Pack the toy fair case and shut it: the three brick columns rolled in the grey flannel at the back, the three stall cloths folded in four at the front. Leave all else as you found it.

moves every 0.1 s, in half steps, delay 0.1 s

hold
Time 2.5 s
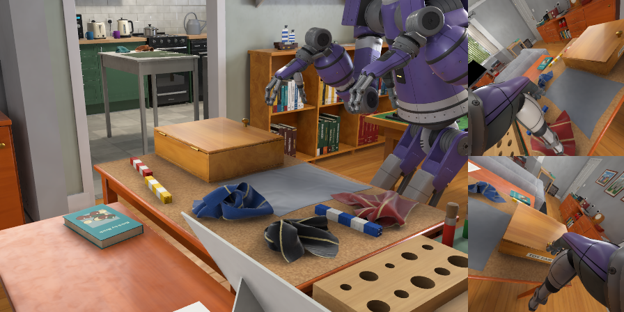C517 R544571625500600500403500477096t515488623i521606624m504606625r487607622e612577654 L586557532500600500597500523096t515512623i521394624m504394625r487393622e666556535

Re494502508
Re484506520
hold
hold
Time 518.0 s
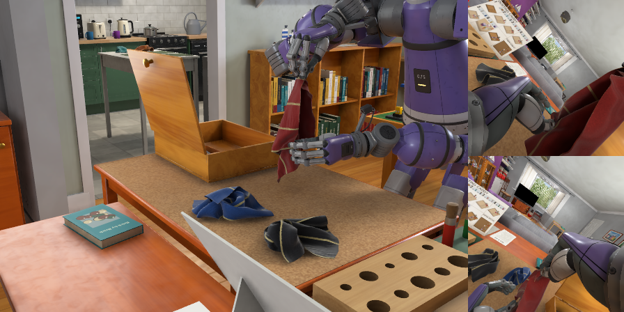C517 R541537531472594481422466448000t514542623i520552626m504555624r488548621e538535610 L538580525407509535535500593026t515474624i521432626m504433625r488432621e665582535

hold
hold
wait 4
L498500499
L498502496
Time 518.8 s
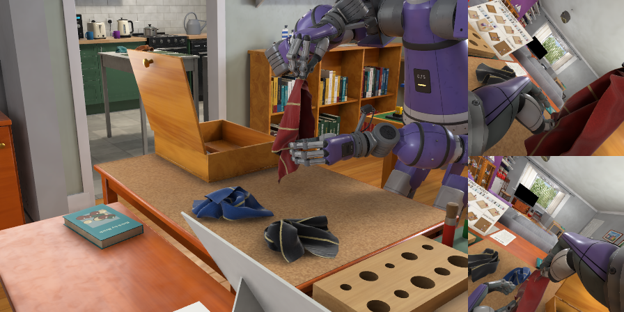C517 R541537531472594481422466448000t514542623i520552626m504555624r488548621e538535610 L538580524407509535535500594026t515474624i521432626m504433625r488432621e665582535

L494502494
L493502493
L492500494
L491500496
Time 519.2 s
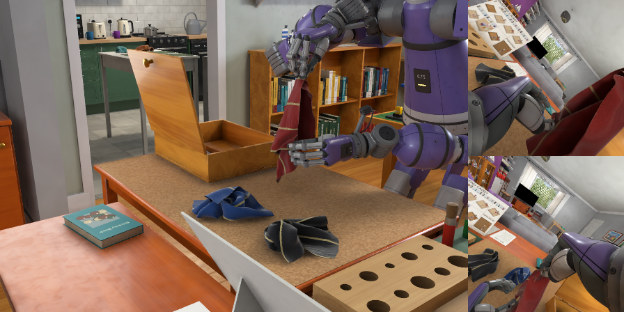C517 R541537531472594481422466448000t514542623i520552626m504555624r488548621e538535610 L537580523407509535535500594026t515474624i521432626m504433625r488432621e663582534

L491502499
L490502501
L492502502
L493500500
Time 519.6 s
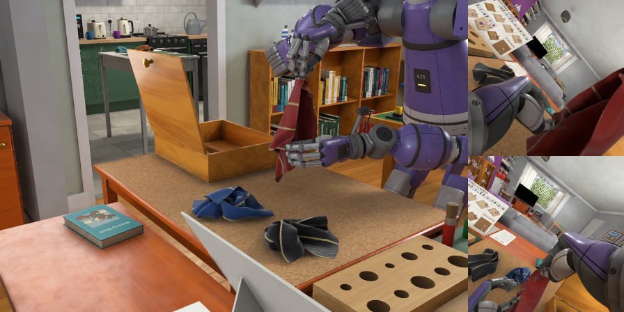C517 R541537531472594481422466448000t514542623i520552626m504555624r488548621e538535610 L535580523407509535535500594026t515474624i521432626m504433625r488432621e661582535

hold
hold
hold
hold
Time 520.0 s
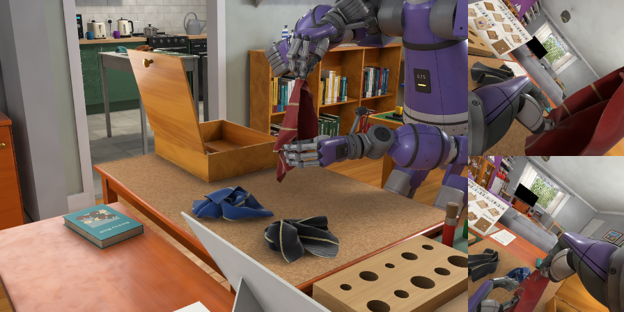C517 R541537531472594481422466448000t514542623i520552626m504555624r488548621e538535610 L534580523407509535535500593026t515474624i521432626m504433625r488432621e661582535

hold
hold
hold
hold
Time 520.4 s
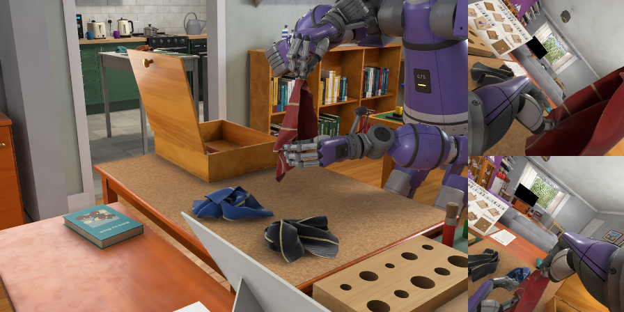C517 R541537531472594481422466448000t514542623i520552626m504555624r488548621e538535610 L534580523407509535535500594026t515474624i521432626m504433625r488432621e661582535

hold
hold
L501500503t500497500i500504500m500503500r500503500
L501500506t500496500i500505500m500504500r500504500
L503500507t500496500i500506500m500504500r500504500
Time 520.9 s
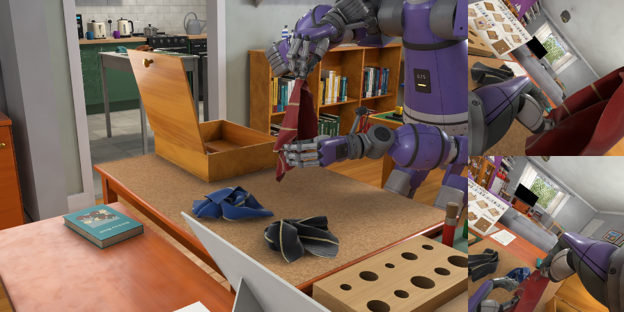C517 R541537531472594481422466448000t514542623i520552626m504555624r488548621e538535610 L534580523407509535535500594021t515472624i521435626m504435625r488434621e661582535

L501500506t500496500i500506500m500504500r500504500
L501500506t500497500i500506500m500504500r500504500
L501500506t500497500i500506499m500504500r500504500
L503502507t500497500i500506499m500504500r500504500
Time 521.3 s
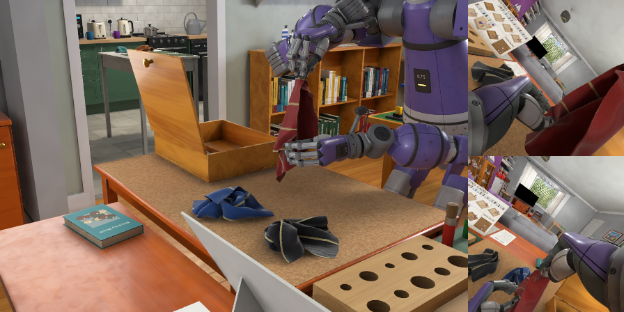C517 R541537531472594481422466448000t514542623i520552626m504555624r488548621e538535610 L534580525407509535535500594011t515468624i521442626m504440625r488439621e661582536

L501500506t500496500i500505500m500504500r500504500
L501500506m500504500r500504500
L501500506t500496500i500504500m500505500r500505500
Lt500496500i500505499m500505500r500505500
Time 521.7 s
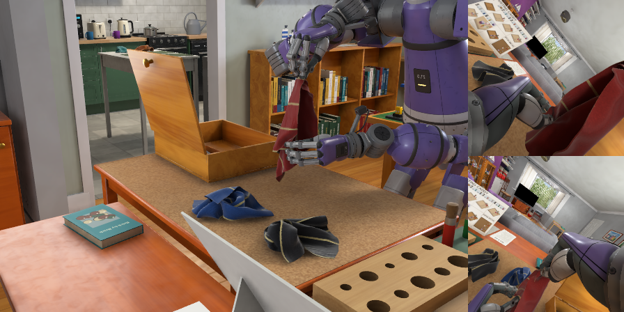C517 R541537531472594481422466448000t514542623i520552626m504555624r488548621e538535610 L535581526407509535535500594002t515464624i521447626m504445625r488444621e662583537

Lt500496500i500505499m500505500r500505500
Lt500495500i500505499m500505500r500505500
Lt500494500m500505500r500505500
Lt500493500r500505500
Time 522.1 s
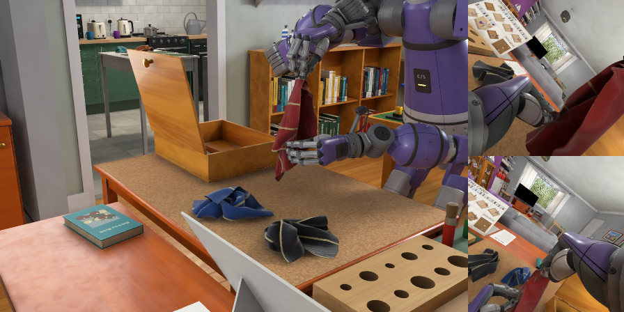C517 R541537531472594481422466448000t514542623i520552626m504555624r488548621e538535610 L535581526407509535535500594000t515463625i522449626m504450626r487450622e662583537

Lt500491497i499505498m500502499
Lt502480492i498512495m501506496
Lt504470487i497518492m501509495
Lt504467485i498520491m501510495
